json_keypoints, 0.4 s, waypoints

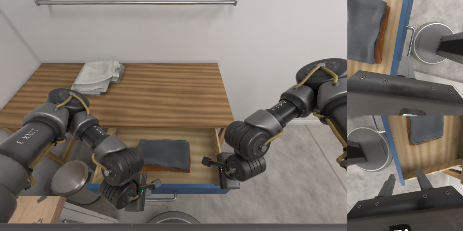R 317 -165 902, 17 14 -98, 99 -1 17, 55. L 262 99 862, 16 -24 -96, -99 1 -17, 0. Base. Head 0 52. Camera 123 0 1520, 62 0 -79, 0 -100 0
{"right": {"points": [296.8, -181.2, 1019.4, 280.4, -164.7, 895.9, 354.4, -165.1, 908.8]}, "left": {"points": [242.1, 128.3, 976.7, 251.9, 99.5, 860.2, 271.6, 99.3, 863.7]}, "base": [0.0, 0.0, 0.000], "head": [0.000, 0.909]}

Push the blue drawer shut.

{"right": {"points": [298.2, -181.3, 1018.8, 281.5, -164.7, 895.3, 355.6, -165.1, 908.1]}, "left": {"points": [206.6, 101.1, 912.3, 216.2, 72.3, 795.8, 235.9, 72.2, 799.2]}}
